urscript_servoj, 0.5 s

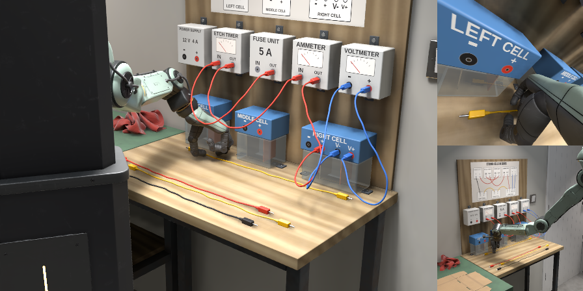R joints 34 34 50 -34 -67 70, 585 -455 2, 2 0 -100, -8 -100 0, 13, tips 22 34 128, 23 79 131, 8 52 90, -13 48 80. Torso joints 757. Base. Camera -955 -41 592, 91 -26 -33, -27 -96 0
servoj([0.5922, 0.5887, 0.8752, -0.5973, -1.1691, 1.2194])
rq_move(226)
set_thumb([0.022, 0.034, 0.128])
set_index([0.023, 0.079, 0.131])
set_middle([0.008, 0.052, 0.090])
set_ring([-0.013, 0.048, 0.080])
set_torso([0.757])
set_base([0.000, 0.000, 0.0000])

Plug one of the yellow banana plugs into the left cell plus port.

servoj([0.5926, 0.5941, 0.8480, -0.6030, -1.1483, 1.2344])
set_index([0.023, 0.080, 0.130])
set_base([0.000, 0.000, 0.0005])
